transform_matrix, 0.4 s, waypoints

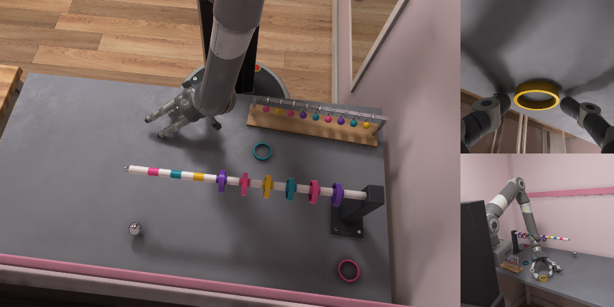R 296 -222 824, -49 -30 -82, 51 -86 1, 60, tips 0 -45 176, 30 124 157, 0 39 178, -30 125 157. Base. Camera 881 -191 1784, -37 7 -92, 20 98 0
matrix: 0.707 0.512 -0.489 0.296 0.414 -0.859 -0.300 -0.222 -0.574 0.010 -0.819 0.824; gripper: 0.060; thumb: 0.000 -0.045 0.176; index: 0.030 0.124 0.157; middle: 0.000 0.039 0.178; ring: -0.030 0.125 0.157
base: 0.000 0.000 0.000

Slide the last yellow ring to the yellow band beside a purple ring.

matrix: 0.708 0.514 -0.484 0.297 0.412 -0.858 -0.309 -0.223 -0.574 0.019 -0.819 0.822; gripper: 0.037; thumb: 0.000 -0.039 0.176; middle: 0.000 0.030 0.178; ring: -0.030 0.124 0.157
